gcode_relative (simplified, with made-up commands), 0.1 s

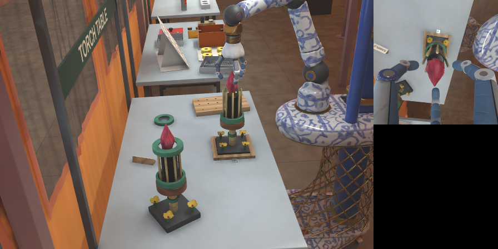R 441 129 344, 2 -1 -100, -93 38 -2, 75, tips 0 -47 146, 40 23 146, -38 22 145. Base. Camera 618 1647 985, 1 -87 -49, -100 2 -6

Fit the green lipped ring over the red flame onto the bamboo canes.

G91 G1 X4.1 Y-4.3 Z7.2 A0.2 B-0.3 C-2.8 S110.0
M100 (thumb) 0.0 -6.0 0.1
M100 (index) 4.9 2.6 -0.1
M100 (middle) -4.8 2.5 -0.1
